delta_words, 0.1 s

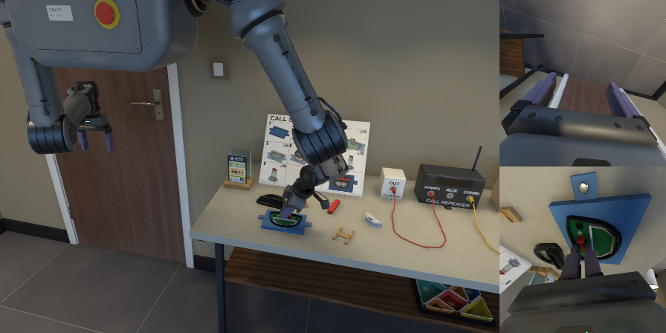R 128 628 950, -35 88 32, -24 24 -94, 13. L -567 459 1126, 0 100 0, -99 0 16, 94. Base. Camera 1416, 0 43 90, 100 -1 0

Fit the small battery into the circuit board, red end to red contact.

R left 1 up 9 near 2 open 11 L right 0 B500500500
